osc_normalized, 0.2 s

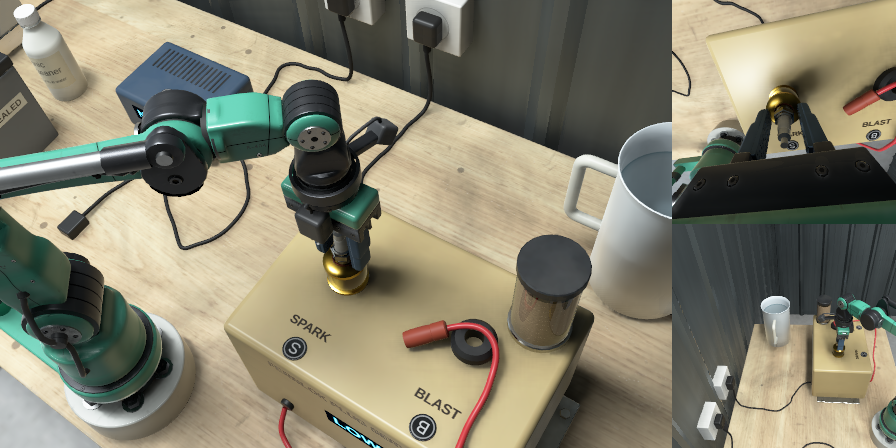R 181 -210 1126, 1 0 -100, 2 -100 1, 29. Camera -75 -465 1679, 41 41 -82, 57 -81 -12

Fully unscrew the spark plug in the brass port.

[0.000, 0.000, 0.000, 0.000, 0.003, 0.162, 0.99]
